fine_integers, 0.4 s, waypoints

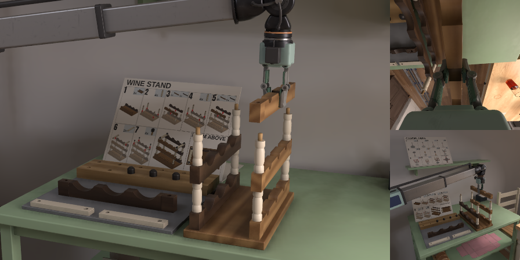R 1063 170 1101, 0 0 -100, 100 -4 0, 24. Camera 1332 -1122 1336, -33 92 -23, 94 34 1
106289,17033,110148,-22597,-21781,9,2371

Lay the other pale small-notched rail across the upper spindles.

106680,16937,108894,-22285,-22090,8,48
